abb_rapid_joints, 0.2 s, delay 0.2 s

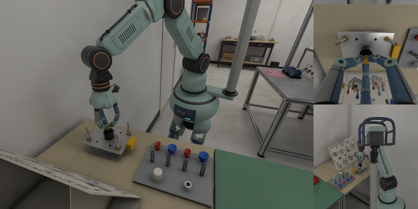R joints 13 33 85 2 55 -90, 539 -130 115, 1 0 -100, 26 97 0, 10, tips 0 -13 146, 12 7 145, -11 6 145. Torso joints 278. Base. Camera 839 289 469, -74 -47 -48, -55 84 2
MoveAbsJ [13.4,33.0,84.5,2.4,54.7,-89.6], vmax, fine, tool0;
g_MoveTo 10.4;
Set_thumb [0.0,-13.1,145.6];
Set_index [11.7,6.9,145.3];
Set_middle [-11.3,6.3,145.3];
Set_torso [277.8];
Set_base [0.0,0.0,0.0];

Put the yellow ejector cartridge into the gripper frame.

MoveAbsJ [13.4,33.7,85.0,2.4,53.3,-89.7], vmax, fine, tool0;
g_MoveTo 0.0;
Set_thumb [0.0,-0.7,139.2];
Set_index [-4.1,-2.2,136.0];
Set_middle [4.5,-2.4,136.0];
Set_base [-0.1,0.2,0.0];
